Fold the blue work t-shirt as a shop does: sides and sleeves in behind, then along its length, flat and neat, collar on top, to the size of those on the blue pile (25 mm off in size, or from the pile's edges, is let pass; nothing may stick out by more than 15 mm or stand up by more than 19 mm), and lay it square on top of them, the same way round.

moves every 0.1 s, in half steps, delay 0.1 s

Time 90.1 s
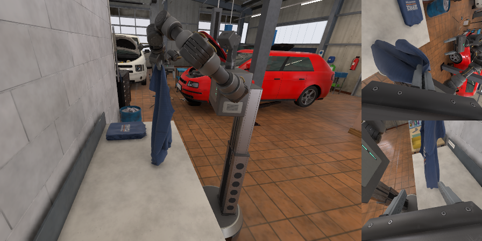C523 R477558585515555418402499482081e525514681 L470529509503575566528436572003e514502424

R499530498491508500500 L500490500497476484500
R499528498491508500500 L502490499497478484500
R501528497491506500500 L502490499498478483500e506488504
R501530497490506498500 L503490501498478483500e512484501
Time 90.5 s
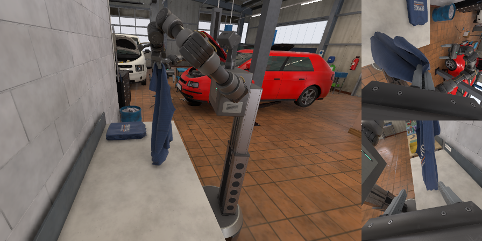C523 R477564585511550414401499487081e526521684 L470527509502576565508435576003e514500425

R499530498490506498500e501542515 L502492499498478483500e510486502
R500530500490506498500 L502492499498478483500
R498530501490508498500 L502492499498478483500
R497528499489508501500 L502492499497478484500
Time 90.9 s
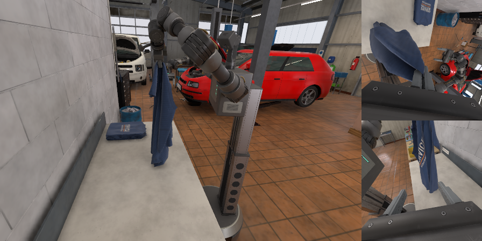C523 R477570585508543410400499491081e526528686 L471525509501577564488436576003e516498426

R499530498489508501500 L502494499497478484500e505488506
R502528499490506498500 L502494499498478483500
R500526500490506498500 L502494499498478483500e506488504
R499526498490506498500 L502494499498478483500
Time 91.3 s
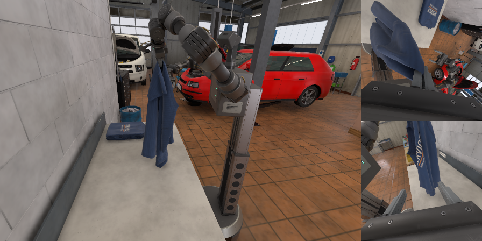C523 R476576584504537407400500496081e527534688 L471524509500578563469440574003e516496427

R499526498491506500500 L500496500498478483500
R499526498491506500500 L500496500498476483500e504492505
R498526501493506499500 L500496500498478483500
R500526500493504499500 L502496499498478483500e508490503
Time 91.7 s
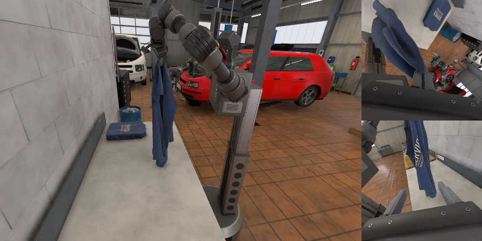C523 R476582584500531405400500500081e527539689 L471523509500579562451446568003e517495428

R502522499494502501500 L502498499500478482500
R501524497494502501500 L502498499500478482500
R498524496494502501500 L500498500500478482500
R498524496493504499500 L500498500500478482500
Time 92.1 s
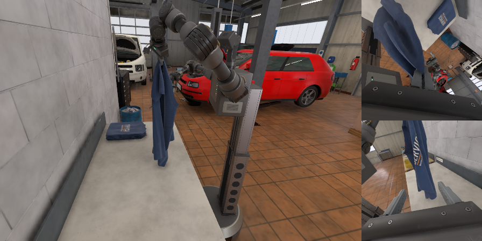C523 R476587584498526404400500502081e526544689 L471523509500579561434454560003e517495428

R500522496 L500498500501478484500e504494500
R501522497494502501500 L500498500501478484500
R502522495494502501500 L502496499501478484500
R502524495494502501500 L502496499500478482500
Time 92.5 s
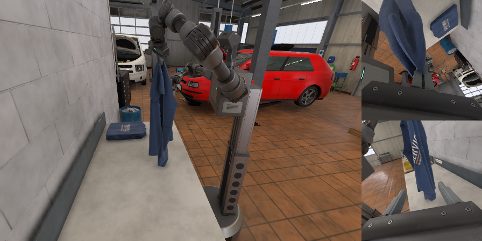C523 R476591583497522403400500504081e525548689 L471523509500579562421462548003e517494428

R499522494494502501500 L502498499500478482500
R497522495494502501500 L500498500500478482500e501496502
R499522494494502501500 L500498500500478482500
R501520493494504501500 L502498499498478483500e505494502
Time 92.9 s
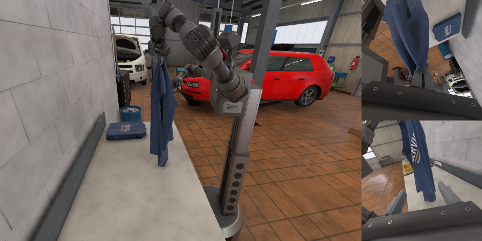C523 R475596582495518402400500505081e524552688 L471522509500579562410473535003e517494428

R501520493493504499500 L503498501500478482500e509492500
R502518495 L503498501501478484500
R501518493496502500500 L502498499501478484500
R499520494494502501500e490514494 L499498498500478482500
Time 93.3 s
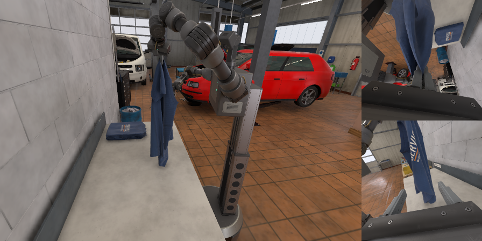C523 R476600581493514401400500507081e523556687 L471522509500579562403484520003e518494428

R498520492494502501500 L499498498500478482500
R499518494494502501500 L500500500499480485500
R500514496496502500500 L501500502500484487500
R501510497496502500500 L503498501500488491500
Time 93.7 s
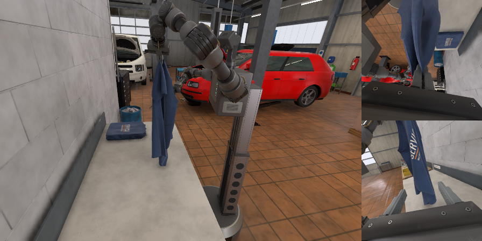C523 R475604579492510401400500508081e521559686 L471522508500579561400496505003e517494428

R501506497 L502498499499492494500e504496500
hold
hold
hold
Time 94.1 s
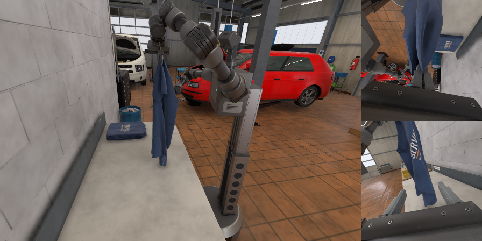C523 R475605579491508401400500509081e521561685 L471522509500579561400500500003e518494428

hold
hold
hold
hold
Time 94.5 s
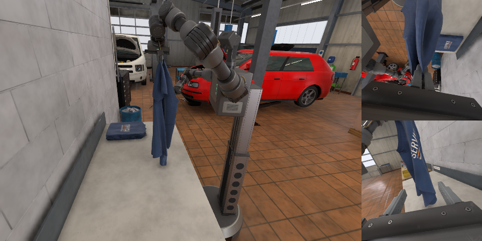C523 R475605579491508401400500509081e521561685 L471522508500579561400500500003e518494428

hold
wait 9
R501500497 L500498500502498499500
R502500495500502500500 L500498500502496499500
R505500491500504500500 L498500501500492500500
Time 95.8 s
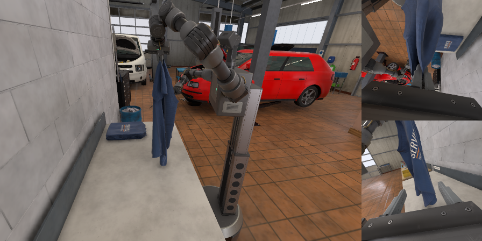C523 R475605578491508401400500509081e521561685 L471522509500579562400500499003e518494428

R505502488500506500500 L496498500500488500500
R505502484500506500500 L494498501501484502500
R505504482500506500500 L493498499501482502500
R505502482498508501500 L493500499500482500500
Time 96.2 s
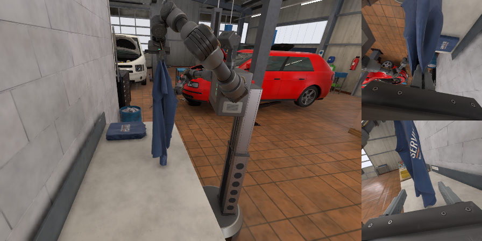C523 R476605576487508401401500513081e521561685 L470522509494579561400499491003e518495427

R505502482498508501500 L493498499502482499500
R505502482500508500500 L493498499500482500500
R506504481500508500500 L493498499500482500500
R506504481500508500500 L494498501500480500500
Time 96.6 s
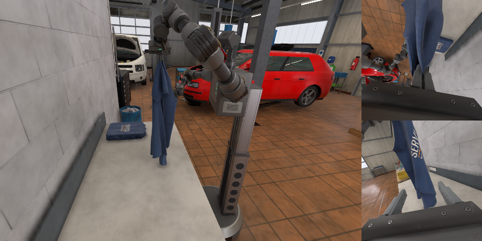C523 R477606572481508402402500519081e520564684 L468522508485579560403500477003e518495426

R505504482500508500500 L493498499502480499500
R505502482500508500500 L493500499500482500500
R504502480498508501500 L492500497500482500500
R506502479498508501500 L493498499500482500500
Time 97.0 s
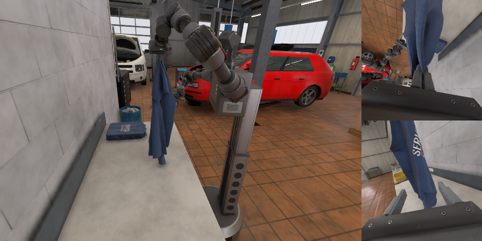C523 R478607568475507403403500525081e519566683 L466522508477579557407500464003e519496425

R506504481500508500500 L495498498500482500500
R507504483500508500500 L496498500500482500500e509492500
R505504484500506500500 L495498498500482500500
R506504481500506500500 L495498498500482500500
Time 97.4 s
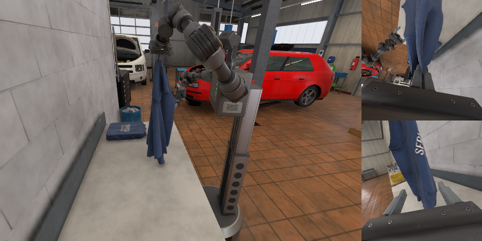C523 R479608564470507405405500530081e518570681 L465522508470579554412500452003e520494425

R506502481500508500500e488512486 L493498499500482500500
R505502482498508501500 L493500499500480500500
R505504482500508500500 L492500497501480502500
R505504482500508500500 L493500499501482502500
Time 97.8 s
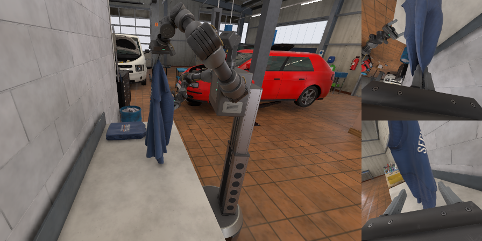C523 R480608560465507406406500535081e516572679 L463522508463579550420500441003e520493426

R506502481500508500500 L495498498500482500500e509486505
R505502482498508501500 L495498498500482500500
R506504481498508501500 L495498498500482500500e514480506
R507504483500508500500 L495500498500482500500
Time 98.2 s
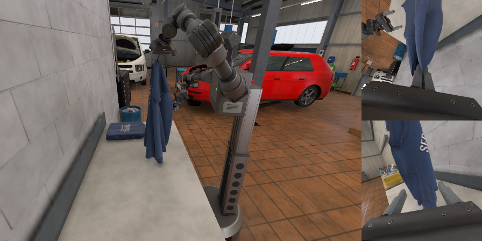C523 R481609557460506409408500540081e514577676 L462522507457579545428500431003e522491427

R506504481500508500500 L495498498500482500500
R505502482500508500500 L493498499502482499500
R505504482500508500500 L492498497502480499500e510484511
R505502482498508501500 L494498496500480500500
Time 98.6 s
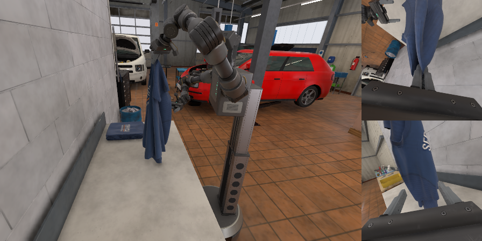C523 R482610553455506411411500545081e513581672 L460522507452579539437501422003e523488429

R506504481498506501500 L496498497498482501500e515478513
R505502484500506500500 L497498499500484500500
R505502487500506500500 L497498499501486502500
R502500490 L497500499500490500500
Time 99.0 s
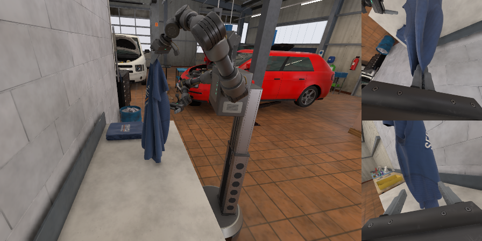C523 R483610550451506413413500549081e512586669 L459522507447578533447500415003e525485432

R503502492500504500500 L497500499500494500500
R503500496500502500500
R502500499
hold
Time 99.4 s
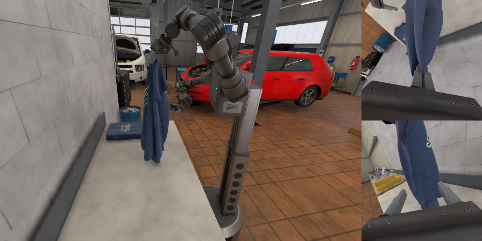C523 R483611549450505414414500550081e512588668 L459522507447579532449500414003e524484433

hold
hold
hold
hold
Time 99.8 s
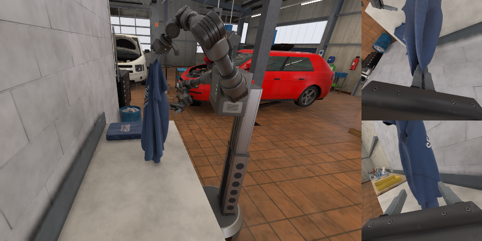C523 R483611549450505414414500550081e512588668 L459522507447578532449500414003e524484433

R500500500 L499500498
hold
hold
hold
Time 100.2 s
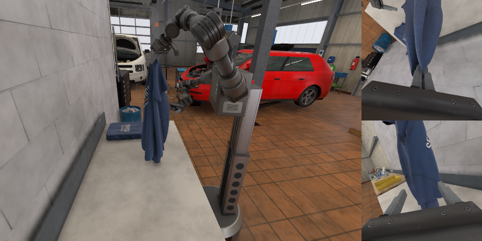C523 R483611549450505414414500550081e512588668 L459522506447578532449500414003e524484432

R500500500
hold
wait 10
R503500488500500500497
R506498472
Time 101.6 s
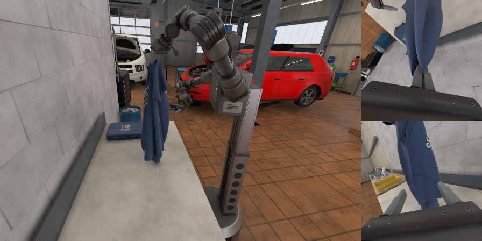C523 R483611548450505414414500550081e512588667 L459522506447578532449500414003e524484432

R512496447498500501500e474526452
R514494429498500501486e468536431
R513496413e466542417
R507496410498500501496e470542412
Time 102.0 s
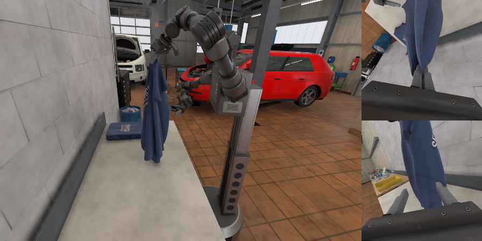C523 R485610537450504414414500550064e506595655 L459522507447579532449500414003e524484433

R502496414e474534415
R494498425e476522423
R486500435e476508434
R477500444501500502496e477498444
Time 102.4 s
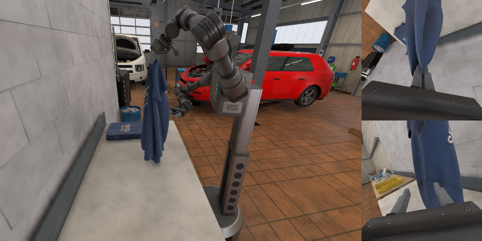C523 R485610520450504414413500550061e501600639 L459522506447578532449500414003e524484433

R469500455e478490455
R466502463500500500500
R473502477
R483502488
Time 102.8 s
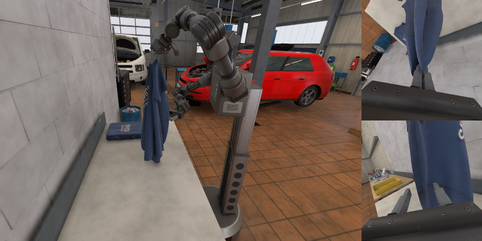C523 R479610511450503414414500550057e497598632 L459522506447578532449500414003e524484432

R492500497
hold
hold
hold
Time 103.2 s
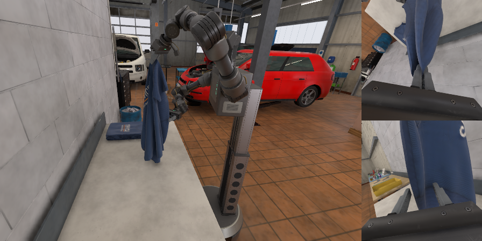C523 R477610510450503414414500550057e497597631 L459522506447578532449500414003e524484432

hold
hold
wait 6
R500500500500500500460
R502500499500500500460
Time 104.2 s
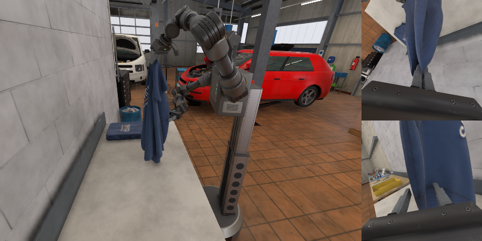C523 R477610510450504414414500550057e497597631 L459522506447578532449500414003e524484432

R502500499500500500460
R500500500500500500460
R500500500500500500467
hold
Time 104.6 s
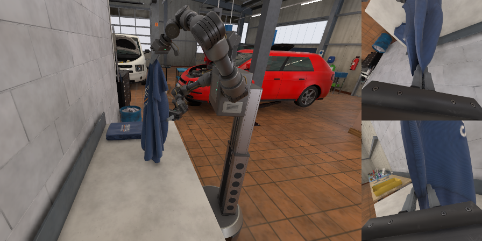C523 R477610510450504414414500550016e497597631 L459522506447578532449500414003e524484432

hold
hold
hold
hold
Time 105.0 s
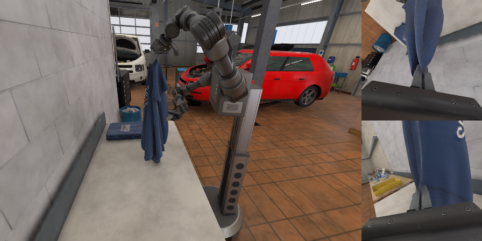C523 R477610510450504414414500550003e497597631 L459522506447578532449500414003e524484432

hold
hold
R500500504502498499500 L502500499
R500500509504498498500 L505500496499502498500
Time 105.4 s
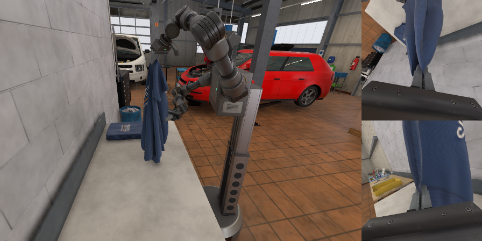C523 R477610510450504413413500550003e497597631 L459522506447578532449500414003e524484432

R501500520507494496500 L507502492498506496500
R500500527513492494500 L512504488498510496500
R499496534517490494500 L514506484496512495500
R501494538519488493500 L516508483496512495500
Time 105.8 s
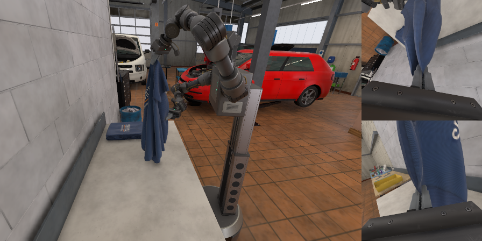C523 R477610514454511412412500547003e495592636 L460523504450580533445500416003e525485431

R498492541518486491500e479404544 L515508481496512495500
R497490544518486491500 L516508483495514494500
R496488542518486491500 L515506481495514494500
R497486544518488491500 L515506481496514493500
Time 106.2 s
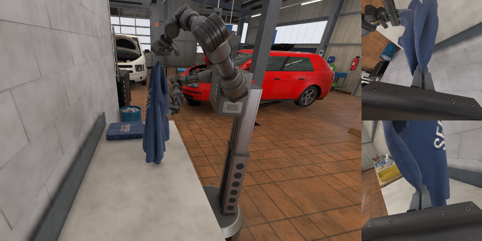C523 R476608524464525410407499537003e491570646 L464525500457583535437500423003e526487427

R496482546519488493500 L515508481497514495500e514500487
R494480547520488495500 L514508482496512495500e517496489
R492474551520488495500 L516506483496512495500e518494491
R491470554520488495500 L516506483496512495500e516496492
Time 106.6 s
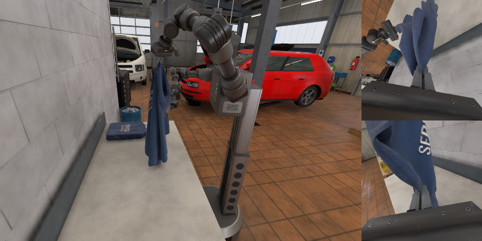C523 R475604534472539412405499530003e492552653 L467526497463586536430500429003e529487425

R489464554518488496500 L514506482496514495500e513498491
R489462554518488496500 L514506482494514496500
R488458553518488496500 L514508484496512495500
R488456548520488495500 L514508484496512495500
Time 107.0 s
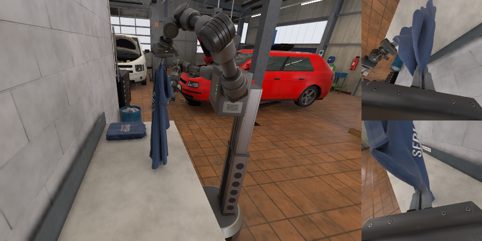C523 R473597545481550416402499522003e497536660 L469528493469588536424500435003e531487423

R489456541520488495500 L514508482496512495500
R489456537518488496500e522432505 L514506482494512496500
R489454532516488497500e521434498 L514506482495512498500
R488450530517488498500 L512504483496512497500
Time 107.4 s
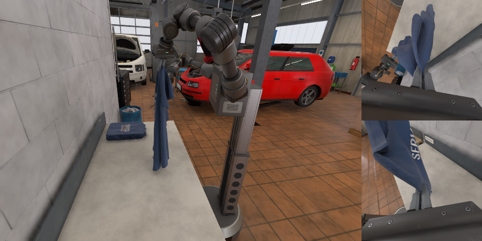C523 R470587553489561421401500514003e502522661 L472530490474590535418500442003e532487422

R489446528517490498500 L513506485496512495500
R488444526517490498500 L513506485494512496500e512492501
R488442526515490499500 L513506485495512498500e518488500
R490440525516488501500 L513504485495510498500e518488500
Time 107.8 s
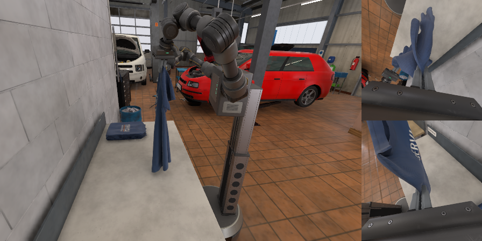C523 R468576558495570428400499506003e506510660 L474531486479592534414500449003e534486422

R491438522518488500500 L513504485496510497500e511492499
R492440515517490498500 L512506483494512496500
R492442511517490498500 L513506480494512496500
R493444508518490500500 L511506481495512498500
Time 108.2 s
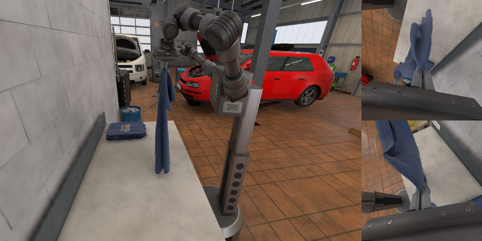C523 R466564562500578437400500499003e510499655 L477532483484593532410500456003e536485422

R494442505519488502500 L514508482495512498500
R496442502519488502500 L515508481494512496500
R496442497519486502500 L515506481494514496500
R497442495521486503500 L514506480495514498500
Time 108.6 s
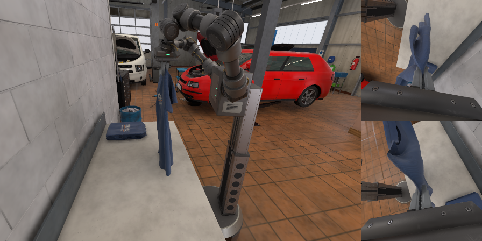C523 R465552563504585448400499490003e513489645 L479534479489595530407500464003e537484421

R496442493521488503500 L514508480493514499500e512492503
R497442490519488502500 L514508478492514497500e516488505
R498448487517490503500 L514506480494512496500e517486507
R500454487517490503500 L513504485495510498500e515488504
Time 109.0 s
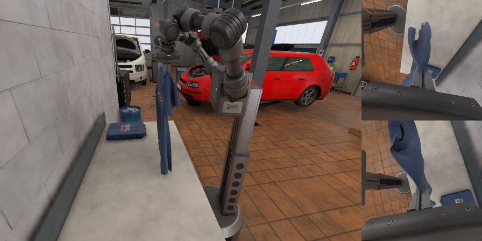C523 R464541561507592460402499482003e517479630 L482535475493596527404500474003e540482422

R500468491512492501500 L509504491496508500500e510494502
R499480494507494501500 L505502493e505496502
R499492498 L503502496499502498500
hold
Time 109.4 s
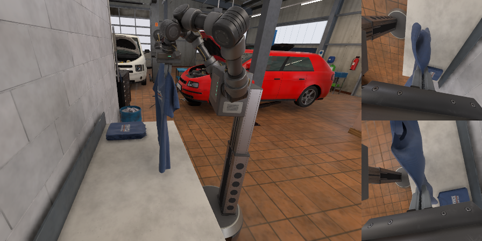C523 R464536559507594467403500478003e519475622 L484536473494597525403500477003e541481422

hold
hold
hold
hold
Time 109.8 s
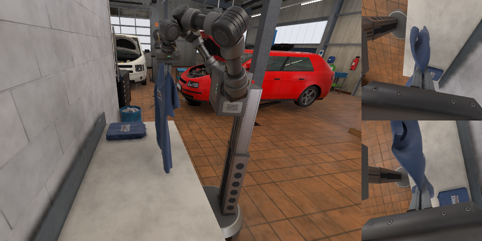C523 R464536559507594467403500478003e519475622 L483536473495597525403500477003e541481422

hold
hold
hold
hold
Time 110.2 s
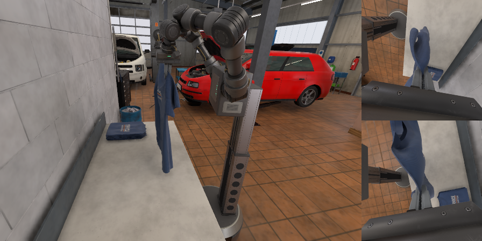C523 R464536559507594467403500478003e519475622 L483536473495597525403500477003e541481422

R501498502
hold
hold
hold
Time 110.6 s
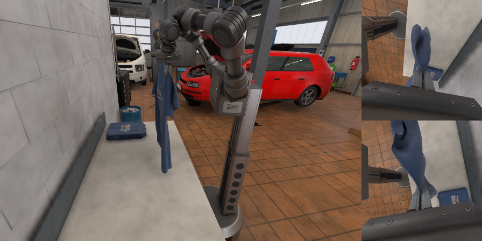C523 R464536559507594467403500478003e519475622 L483536473495597525403500477003e541481422

hold
hold
hold
hold
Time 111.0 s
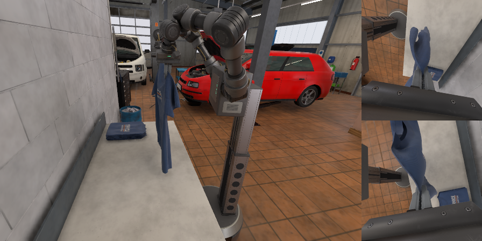C523 R464536559507594467402500478003e519475622 L483536473495597525403500477003e541481422

hold
hold
hold
hold
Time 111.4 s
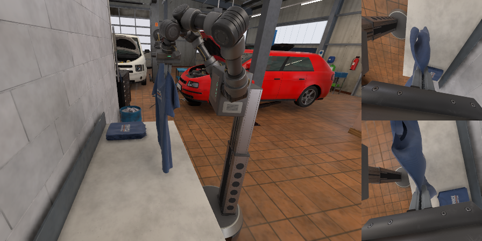C523 R464536559507594467402500478003e519475622 L483536473495597525403500477003e541481422

hold
hold
hold
hold
